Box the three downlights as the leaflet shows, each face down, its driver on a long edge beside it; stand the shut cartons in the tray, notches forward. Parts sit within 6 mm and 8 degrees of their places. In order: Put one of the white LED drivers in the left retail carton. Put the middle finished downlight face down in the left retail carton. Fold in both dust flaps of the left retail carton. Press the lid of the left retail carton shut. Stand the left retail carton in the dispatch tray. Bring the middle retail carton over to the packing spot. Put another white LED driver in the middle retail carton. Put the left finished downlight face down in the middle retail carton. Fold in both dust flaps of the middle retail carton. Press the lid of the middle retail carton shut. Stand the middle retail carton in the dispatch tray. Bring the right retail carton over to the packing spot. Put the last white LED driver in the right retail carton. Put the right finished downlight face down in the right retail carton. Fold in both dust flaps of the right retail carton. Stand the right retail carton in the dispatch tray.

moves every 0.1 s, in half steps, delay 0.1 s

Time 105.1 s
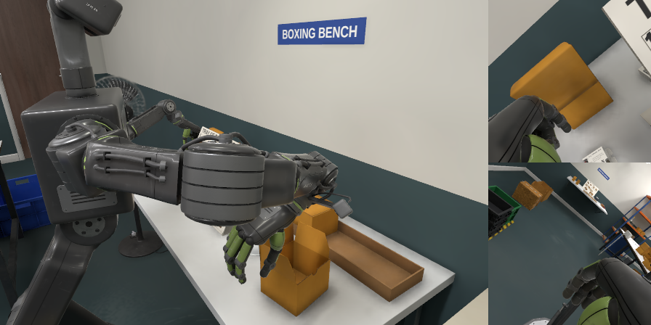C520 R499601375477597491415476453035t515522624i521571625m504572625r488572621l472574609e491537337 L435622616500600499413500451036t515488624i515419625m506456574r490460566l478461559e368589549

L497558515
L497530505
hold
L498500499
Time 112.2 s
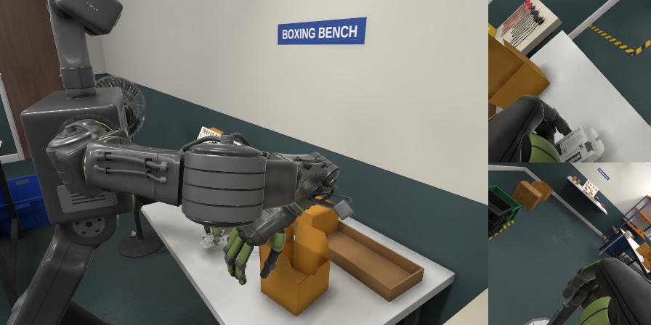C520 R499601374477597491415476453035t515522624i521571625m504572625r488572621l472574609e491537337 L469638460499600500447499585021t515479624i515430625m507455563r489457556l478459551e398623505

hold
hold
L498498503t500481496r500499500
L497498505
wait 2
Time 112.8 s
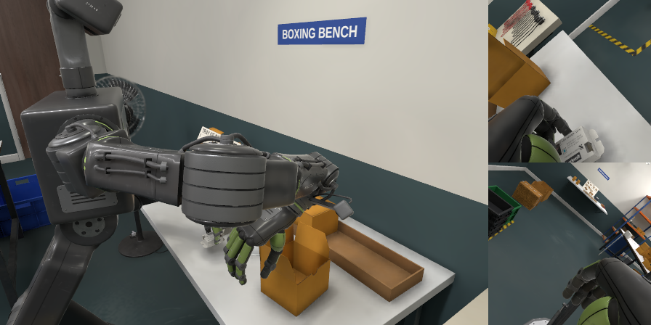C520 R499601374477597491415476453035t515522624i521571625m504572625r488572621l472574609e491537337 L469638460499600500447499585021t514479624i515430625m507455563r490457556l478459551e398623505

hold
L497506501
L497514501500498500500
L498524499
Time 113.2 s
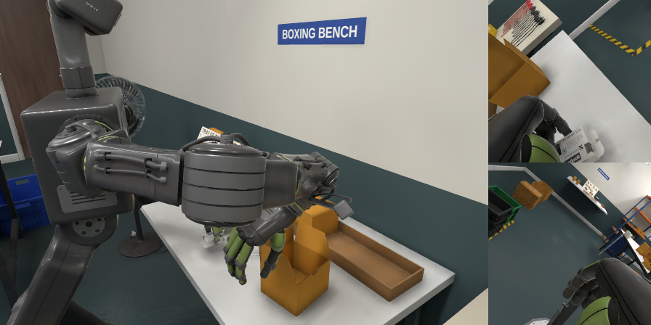C520 R499601374477597491415476453035t515522624i521571625m504572625r488572621l472574609e491537337 L469639460499600500447499585021t514479624i515430625m507455563r490457556l478459551e397623505

L498532499498498499500
L498532499
L497526501499498497500
L497516501
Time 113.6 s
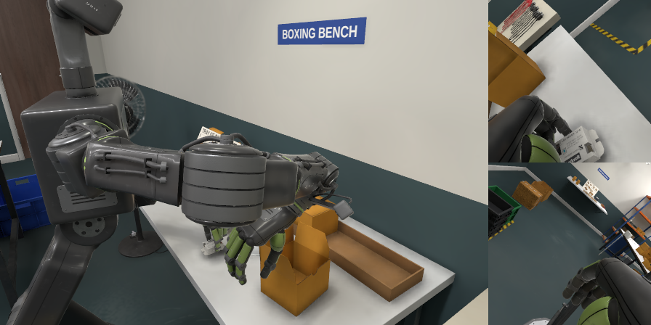C520 R499601374477597491415476453035t515522624i521571625m504572625r488572621l472574609e491537337 L469646460499600500446500584021t514479624i515430625m507455563r490457556l478459551e393623505

L499508502
Lt502480495
L497500501
hold
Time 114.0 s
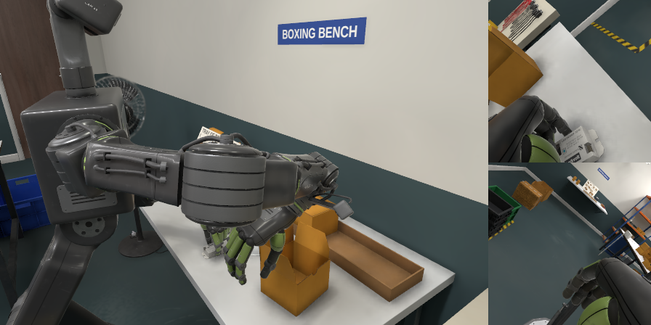C520 R499601374477597491415476453035t515522624i521571625m504572625r488572621l472574609e491537337 L470647460500600500445500584021t514479624i515430625m507455563r490457556l478459551e392623505

hold
Ri500502501m500499500
Rt500492501i499510502m500492496r500495498l500499500
Rt500480502i497522502m501476477r501481487l503485495
Rt500471500i495527499m502475462r502470467l506468480
Rt500475497i495523496m502485461r502475454l506468462
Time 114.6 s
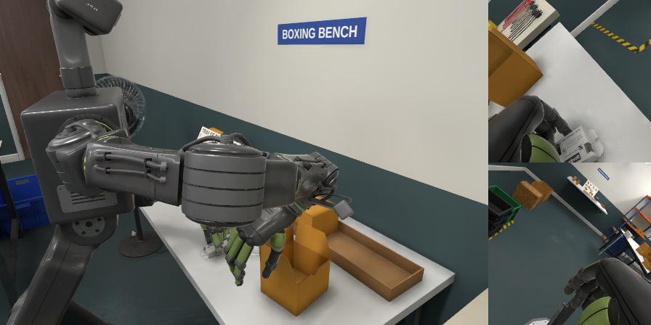C520 R499601374477597491415476453048t515508627i519589628m505553610r488558613l475564607e491537337 L469647460500600500445500584021t514479624i515430625m507455563r490457556l478459551e392623505

Rm501495476r501490461l501481461
Rt500494498m500498490r501499479l502497473
Rm500499494l501500490
Rr500500498l501501496
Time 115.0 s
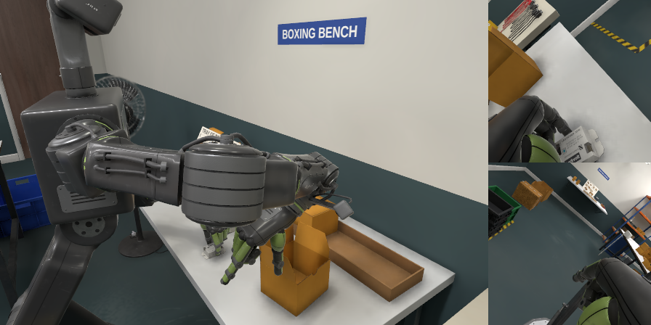C520 R499601374477597491415476453071t515489623i515606624m506543578r490540568l478538563e491537337 L469647460500600500445500584021t514479624i515430625m507455563r490457556l478459551e392623505

Rl500501497 Lt502490498i502510498
Rm500500499r500500499 Lt500501500i500501500
Lt500502500i500498500
Lt500504500i500496500
Lt500509500i500489500m500501503r500501502l500501501
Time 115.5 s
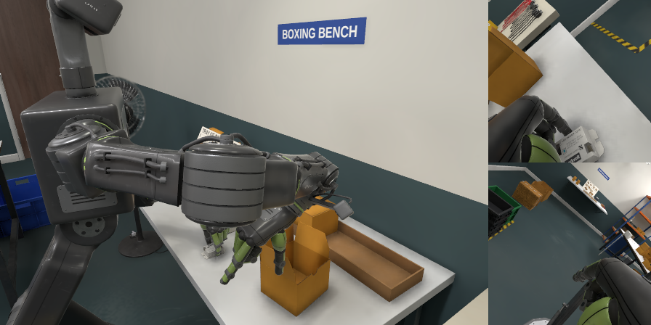C520 R499601374477597491415476453072t515488623i515606624m506543574r490540566l478539560e491537337 L469647460500600500445500584025t514482624i515427625m507455563r490457556l478459551e392623505

Lt501509500m500501507r500500504l501503503
Lt501505500i500494500m500502507r500501504l501502505
Lt501501500m500500506r501503505l501501503
R493502510498506499500 L499494502m500500505r500503504l500500502
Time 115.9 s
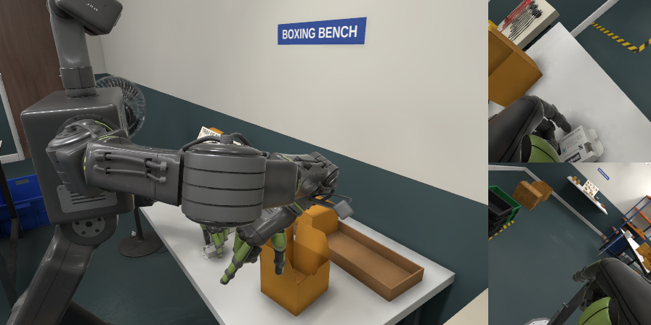C520 R499601374477597491415476453072t515488623i515606624m506543574r490540566l478539560e491537337 L469648460500600500445500584037t514489624i515418625m507457569r490458560l479461555e392623505

R486508522497514498500 L497484501r500501504l500500502
R474518540492530494500 L497470505t500499500r500499503
R460528560488548492500 L497454512r500500502l501500502e517500499
R450532568484560492500 L489450531m500500501r500500502l501500502
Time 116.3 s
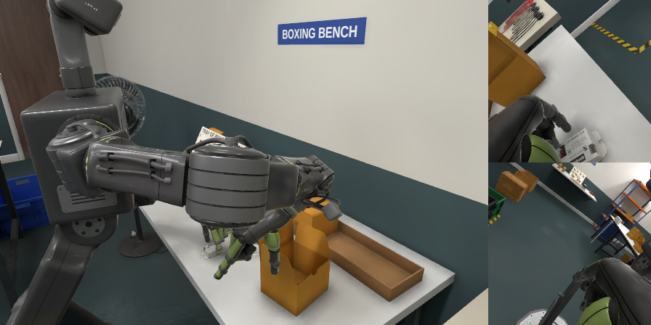C520 R495605380478597490408476469072t515488623i515606624m506543574r490540566l478539560e492538338 L469643460500600500445500584036t515489624i515418625m507457574r490459565l478461557e393623505

R445532569480566494500 L475454556
R445528565479570496500e500508500 L464472577
R447524559479572498500e494506491 L463496586501500503500l500500501
R450520554480572501500e489508483 L472512575
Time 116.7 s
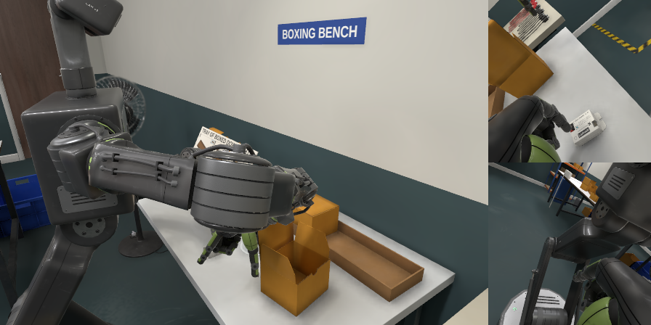C520 R483613396476596485406480526072t515488623i515606624m506543574r490540566l478539560e493541339 L463636476500600500445500583036t515488624i515418625m507457574r490460566l479461559e388620515

R454520551481572504500e488512482 L486516553500500500500
R458522549481570507500e485520478 L497512529
R459522547483570511500e481526471 L500506512
R462518547485570512500
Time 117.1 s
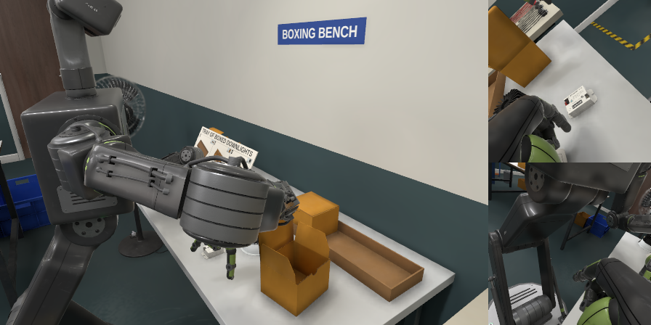C520 R473617407463592486433484573072t515488623i515606624m506543574r490540566l478539560e490545335 L462639483500600500445500584036t515488624i515418625m507457574r490460566l479461559e384618519

R463518545486572514500
R466518547486570517500
R471518548490570519500e478524476
R474518550492570519500
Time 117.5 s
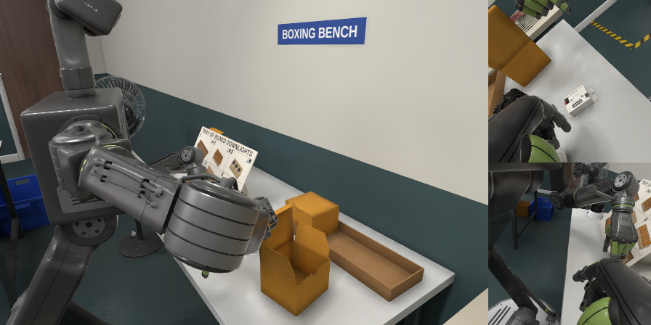C520 R466621418448585499480489597072t515488623i515606624m506543574r490540566l478539560e487549331 L462639483500600500445500584036t515488624i515418625m507457574r490460566l479461559e384618519

R478520552495570518500
R484520554497570519500
R488520559501568520500
R494518568506566520500 L499498502
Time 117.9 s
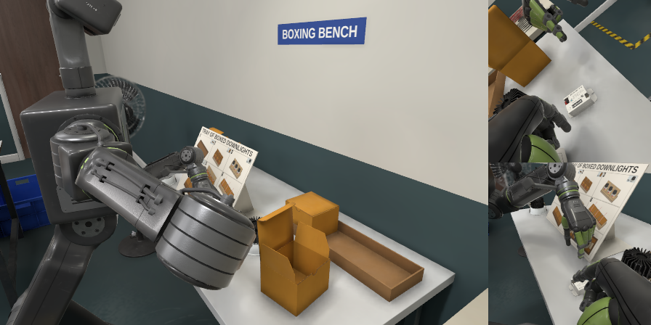C520 R462625429442578522527493596072t515488623i515606624m506543574r490540566l478539560e486552330 L462639483500600500445500584036t515488624i515418625m507457574r490460566l479461559e384618519

R505518575508566520500e562500584
R519522580508564517500e547536581
R529528584506560513500e532564571
R531522576506548509500e521562566
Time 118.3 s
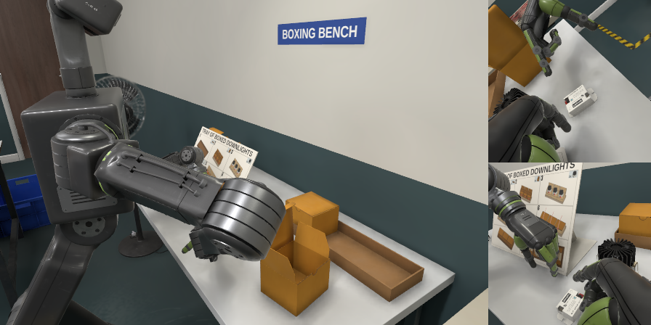C520 R466630449451567555572496569072t515488623i515606624m506543574r490540566l478539560e498558349 L462639484500600500445500584036t515488624i515418625m507457574r490460566l479461559e384618519

R526514555506532506500
R518508534505518503500
R507502514
hold
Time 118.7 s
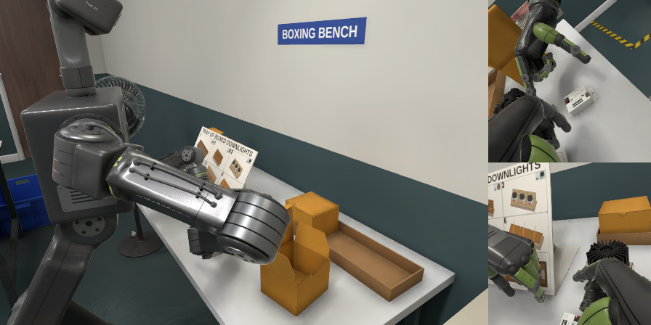C520 R470633458458564565582497557072t515488623i515606624m506543574r490540566l478539560e500565356 L462639484500600500445500584036t515488624i515418625m507457574r490460566l479461559e384618519

R498498499
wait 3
L499498497
hold
hold
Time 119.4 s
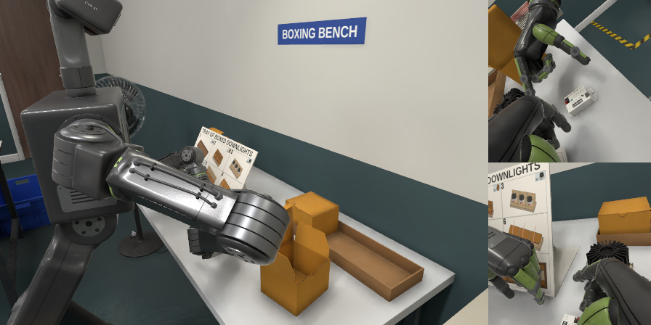C520 R470633458458564565582497557072t515488623i515606624m506543574r490540566l478539560e500565356 L462639483500600500445500584036t515488624i515418625m507457574r490460566l479461559e384618518

hold
R497500501t500516502i500490502
R497504501t500517502i500488502
R497508501t500515501i500488501
R497512501t500504500i500495499
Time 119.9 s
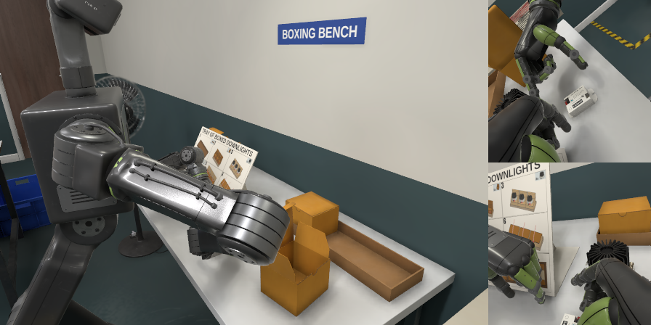C520 R470633458458564565582497557051t515502625i515593627m506543574r490540566l478539560e499566356 L462639483500600500445500584036t515488624i515418625m507457574r490460566l479461559e384618518

R497516498498502499500t500503500i500498498
R497522498t500503500i500502499
R497532501t500512500i500496501m500500499r500500499l501500499
R497540501t500501500i500496500m501500500r499500500l501500500
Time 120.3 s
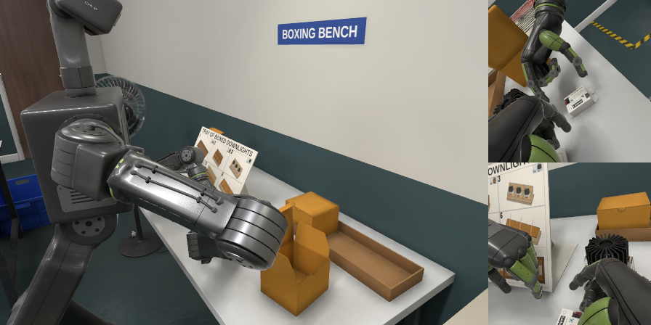C520 R470637458459564565583497556046t515506625i515590626m506543574r490540566l478539560e499568357 L462639483500600500445500584036t515488624i515418625m507457574r490460566l479461559e384618518

R498540499t500507500i500490500m500500499r500500499l500500499
R498534499t501519497i501478497m500500497r500500497l500500498
R498522499t500501500i500499500m499500500r501500500l500500501
R498512499t500490500i500508500m500500501r500500501l500500501
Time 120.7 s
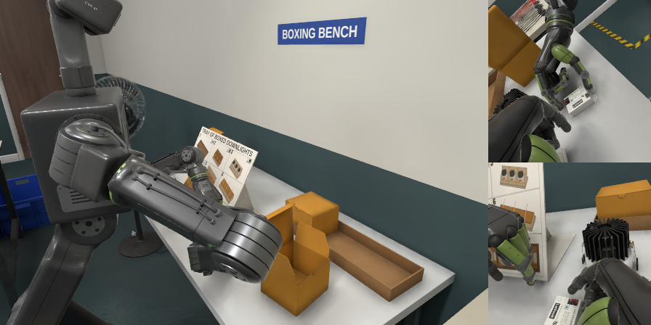C520 R470646458459564565583497556029t516517624i515578625m506544572r490540564l479539558e497575358 L462639483500600500445500584036t515488624i515418625m507457574r490460566l479461559e384618518

Rt498488500i499509500m500500502
Rt500492500
Rt500498500i500501500
Rt500501500i500499500
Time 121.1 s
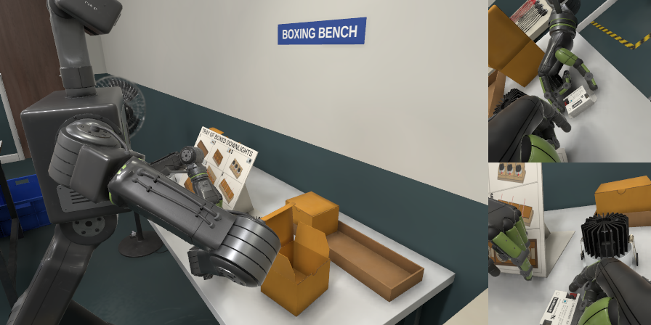C520 R470648458459564565583497556044t515506625i515587626m506543574r490540566l478539559e496576358 L462639483500600500445500584036t515488624i515418625m507457574r490460566l479461559e384618518

Rt500505500i500496500
hold
Ri500496500
Rt500503500i500496500
Rt500503500i500495500
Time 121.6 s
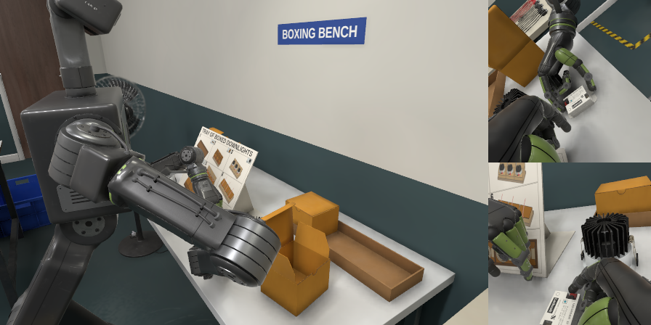C520 R470648458459564564583497556038t515510625i515583626m506543574r490540566l478539559e496576358 L462639483500600500445500584036t515488624i515418625m507457574r490460566l479461559e384618518

Rt500503500i500495500
Rt500503500i500495500
Rt500503500i500495500
Rt500499500i500499500
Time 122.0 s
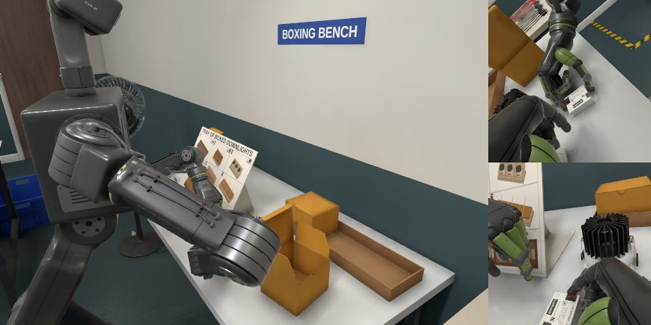C520 R470647458459564565583497556032t515513625i515577626m506543574r490540566l478539559e496576358 L462639483500600500445500584036t515488624i515418625m507457574r490460566l479461559e384618518

Rt500507499i501493499m500500499
Rt501515498i502485497m500500497r500500497l501500497
Rt501521497i502480496
Rm500500497r500500497
R498494499t501522496i502479495m500500497r500500497l501500498
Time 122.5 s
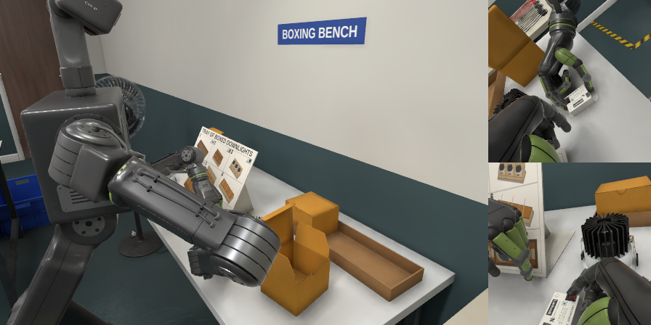C520 R470648458459564564583497556030t515515624i515575625m506544571r490540563l479539557e496576358 L462639483500600500445500584036t515488624i515418625m507457574r490460566l479461559e384618518

R498488499m500500497l501501498
R498476499t502521496m500500497r500500497l500500498
R498468499m500500497r500500497l500500498
R500470500
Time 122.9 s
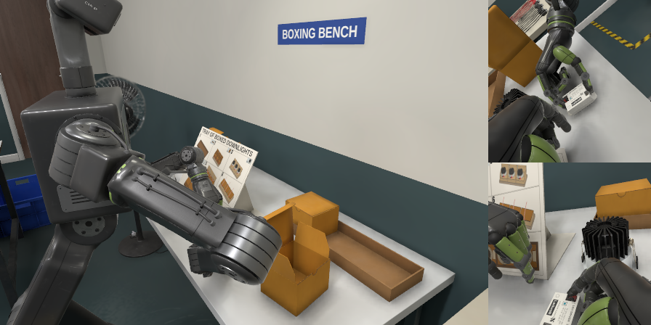C520 R470645458459564565583497556029t515515624i514575625m506544568r490540560l479540555e497574357 L462639483500600500445500584036t515488624i515418625m507457574r490460566l479461559e384618518

R498476499m500500497r500501498l500501498
R498486499
hold
Rm500501498r499501499l500501499
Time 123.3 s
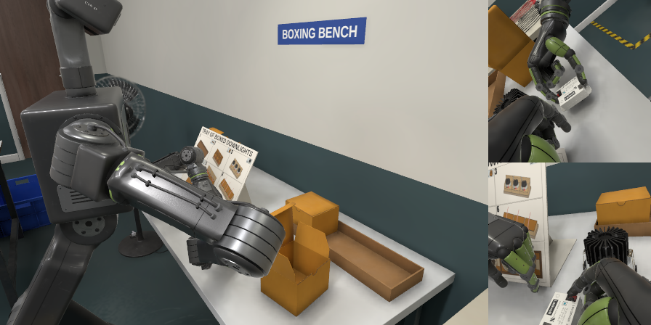C520 R470640458459564565583497556029t515515624i514575625m506544564r490541557l478541552e498571357 L462639483500600500445500584036t515488624i515418625m507457574r490460566l479461559e384618518

hold
B500499500
Rt501521496r500501499l500501499 B503491500
B507477499
B510466498
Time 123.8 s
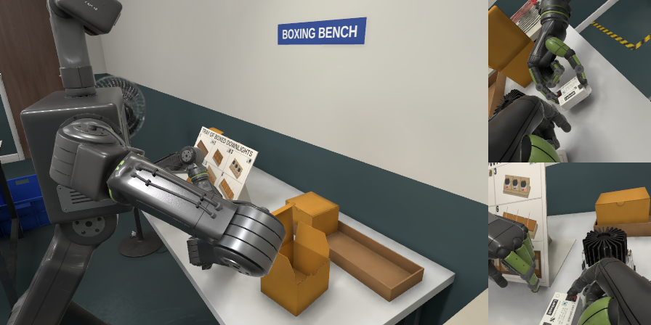C520 R472640455459565564583497556030t515515624i514575625m506545563r490542556l478542551e501571353 L464639481500600499445501584036t515488624i515418625m507457574r490460566l479461559e387618515

B510463498
B508470499
B504484500
hold
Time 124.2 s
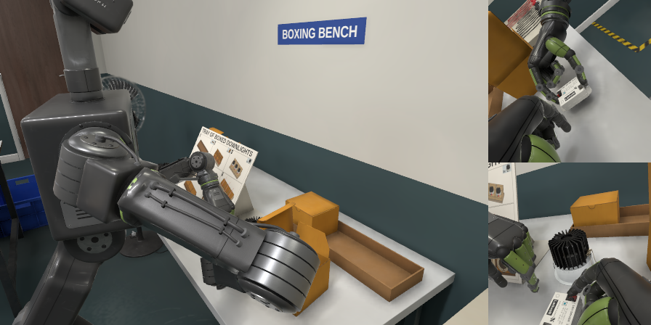C520 R481641441459564565583497555030t515515624i514575625m506545563r490542556l478542551e507571342 L473639466499600501445499584036t515488624i515418625m507457574r490460566l479461559e394618504

hold
hold
R503498495
hold
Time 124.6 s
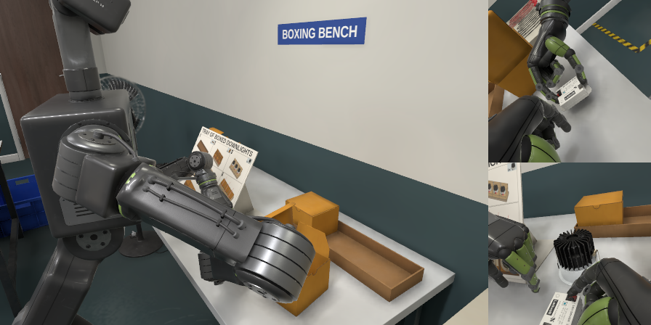C520 R479640444459565564583497556030t515515624i514575625m506545563r490542556l478542551e507571343 L471639470500600500445500584036t515488624i515418625m507457574r490460566l479461559e393618505

hold
hold
hold
R501492484
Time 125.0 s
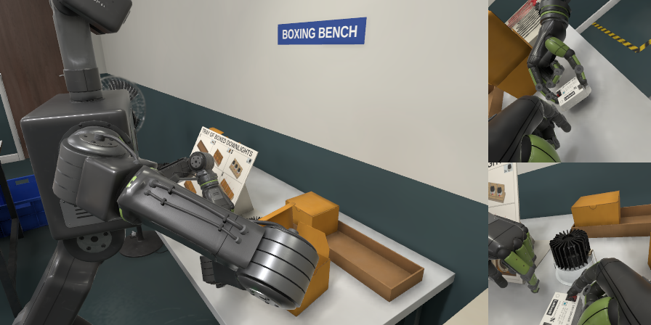C520 R480640443459564565583497556030t515515624i514575625m506545563r490542556l478542551e507571342 L472639469500600500445500584036t515488624i515418625m507457574r490460566l479461559e394618504

R506486461
R515480433e468474417
R521472409498498499500e443466386
R528466394497494498500
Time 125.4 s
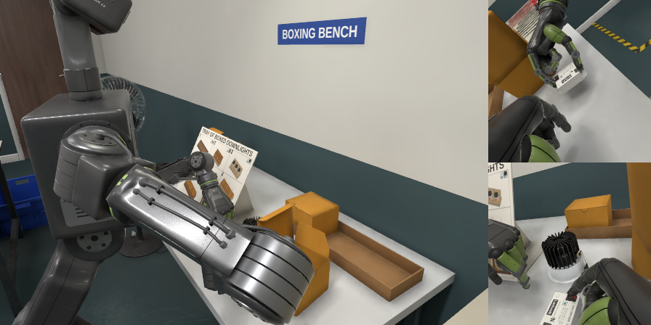C520 R483636430459565564583497556030t515515624i514575625m506545563r490542556l478542551e500565325 L472639469500600500445500584036t515488624i515418625m507457574r490460566l479461559e394618504

R532464397495490497500
R530468414493490496500
R528472432492488495500
R528476442492488495500
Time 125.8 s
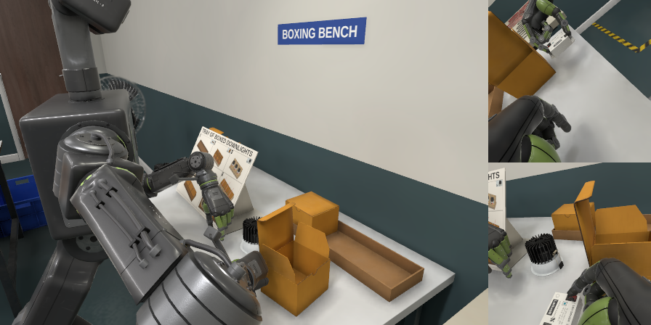C520 R490629410457569558578497562030t515515624i514575625m506545563r490542556l478542551e483556306 L471639468500600500445500584036t515488624i515418625m507457574r490460566l479461559e394618504

R537474433489484491500
R548464419485476486500
R564456417482468481500
R573456426479460477500
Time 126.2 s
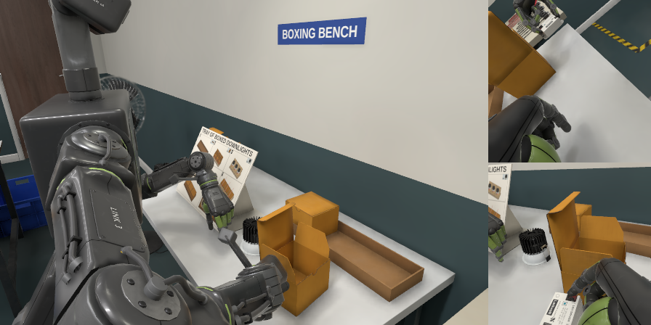C520 R500623393456580542566496575030t515515624i514575625m506545563r490542556l478542551e471551298 L471639468500600500445500584036t515488624i515418625m507457574r490460566l479461559e394618504

R578458439476454470500
R582458455476450463500
R579464475479448460500
R575468492482446457500
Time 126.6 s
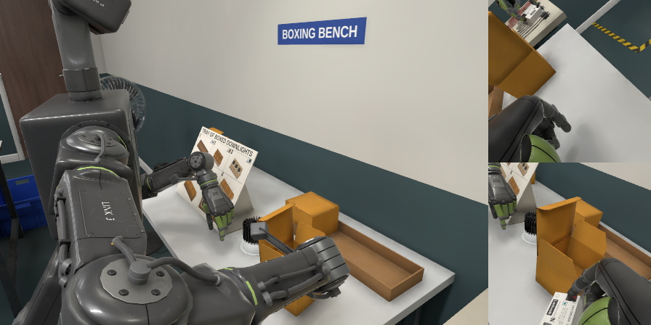C520 R518616380469594514534497594030t515515624i514575625m506545563r490542556l478542551e476550300 L471639468500600500445500584036t515488624i515418625m507457574r490460566l479461559e394618504

R568474509487446454500
R562478522491446451500
R552484534496446452500
R545486544500448452500
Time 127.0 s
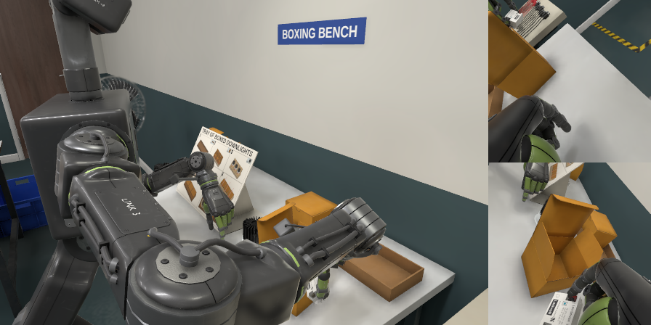C520 R534612383502600501492499600030t515515624i514575625m506545563r490542556l478542551e486552307 L472639468500600500445500584036t515488624i515418625m507457574r490460566l479461559e394618504

R534490553506448451500
R525494564510448452500
R508498575515450455500e526512526
R492500586520450458500
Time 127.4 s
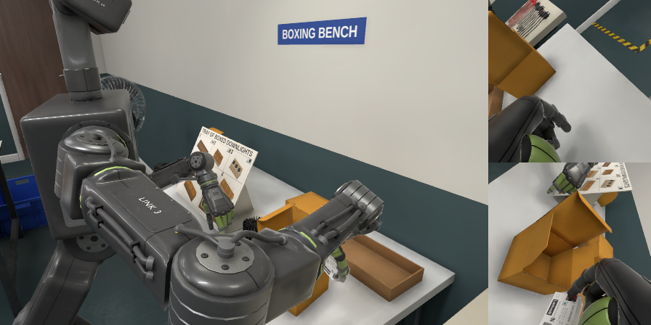C520 R541611398533593515455502589030t515515624i514575625m506545563r490542556l478542551e492555313 L472639469499600500445500584036t515488624i515418625m507457574r490460566l479461559e394618504

R475502589522454462500
R458506587521460468500
R456504571517472478500
R461502549513482487500
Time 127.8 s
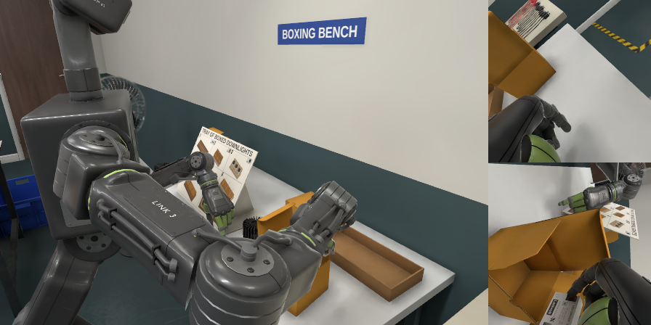C520 R535611417546579540431503572030t515515624i514575625m506545563r490542556l478542551e496560318 L472639469500600500445500584036t515488624i515418625m507457574r490460566l479461559e394618504

R476500525
R489498510501496498500
hold
hold
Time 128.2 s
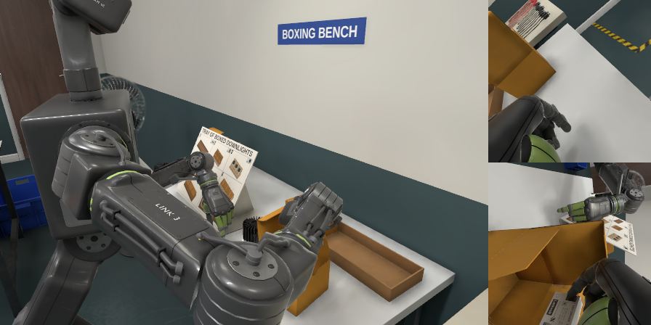C520 R532612420546577544428503569030t515515624i514575625m506545563r490542556l478542551e496561319 L471639469500600500445500584036t515488624i515418625m507457574r490460566l479461559e394618504

R498500499
R497508501e502498501
R498518503e502504504
R497532508501500498500e503512507
R497546508501502498500
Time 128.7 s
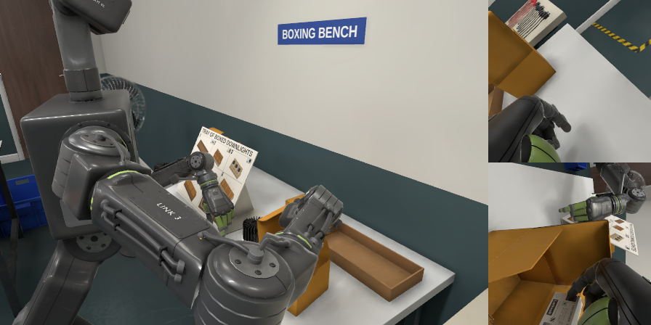C520 R532614421546577544428503569030t515515624i514575625m506545563r490542556l478542551e496562319 L471639469500600500445500584036t515488624i515418625m507457574r490460566l479461559e394618504

R499554509
R498556511
R498554511
R500550512
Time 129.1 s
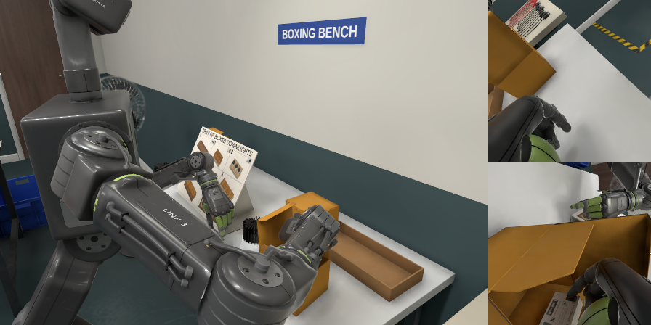C520 R532627423546577545428503570030t515515624i514575625m506545563r490542556l478542551e497569323 L472639469500600500445500584036t515488624i515418625m507457574r490460566l479461559e394618504

R500548512
R501546510
R501540510e506518520
R502532508
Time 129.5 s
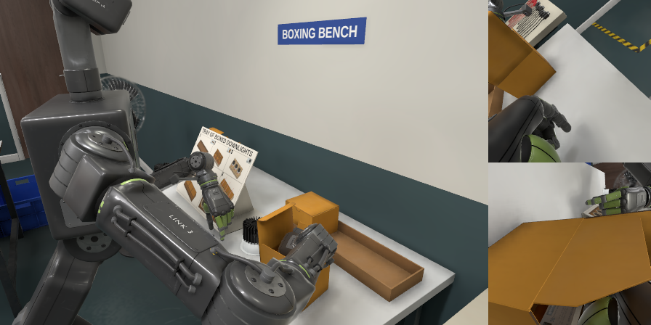C520 R532637425546577544428503570030t515515624i514575625m506545563r490542556l478542551e497574326 L472639469500600500445500584036t515488624i515418625m507457574r490460566l479461559e394618504

R501526506
R501522503
R501514503
R499506502
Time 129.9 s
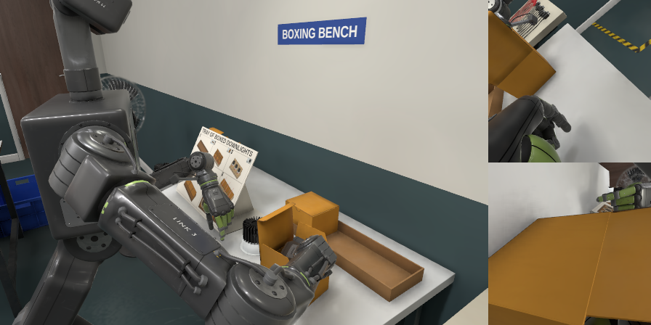C520 R533644426546577545428503570030t515515624i514575625m506545563r490542556l478542551e498577329 L471639469500600500445500584036t515488624i515418625m507457574r490460566l479461559e394618504

hold
hold
R498498499t500516497i502484497r500501500
Rt500505499i501495499
Rt500499500i500501500r500499500
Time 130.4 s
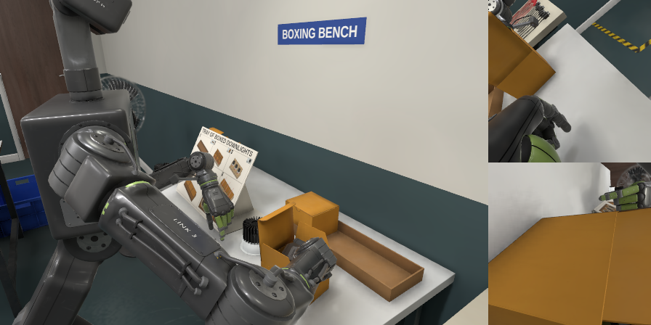C520 R533645426547577545428503570030t515515624i514575625m506545563r490542556l478542551e498577329 L471639469500600500445500584036t515488624i515418625m507457574r490460566l479461559e394618504

Rt500497500i500503500r500499500
Rt500495500i500505500
Rt500494500i500507500m500499505r500500503l501498502
Rt500497500m500498507r500499503l501497504
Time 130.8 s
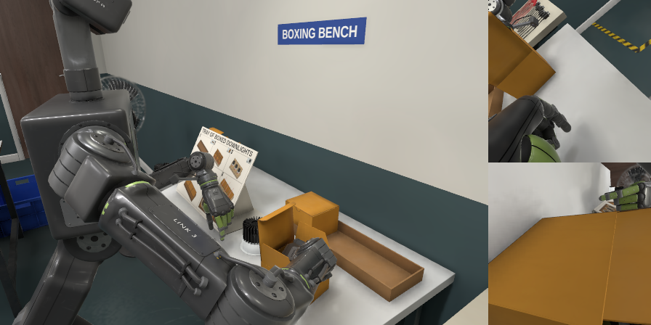C520 R533645426547577545428503570035t515512624i515579625m506545563r490542556l478542551e498577329 L471639469500600500445500584036t515488624i515418625m507457574r490460566l479461559e394618504

Rt501500500i500503500m500498508r500499507l500499504
Rt500501500m500500506l500499503 L496498502
R497490501t500501500m500501504 L490496512
R495480497m500501503r500500502l500500502 L479496529500498500500
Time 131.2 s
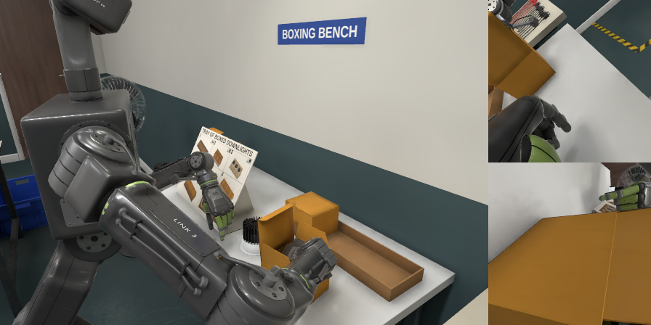C520 R533645426546577544428503570039t515509624i514584625m506543572r490540563l478540556e498577329 L471639469500600500445500584036t515488624i515418625m507457574r490460566l479461559e393617505

R494462494r500500502l500500502 L460498550500494500500
R492444490r500500502 L445500569500486500500e420470520
R493428486l500500502 L439508579500476500500e404466504
R496418481l501500502 L436514583500466500500e396462487
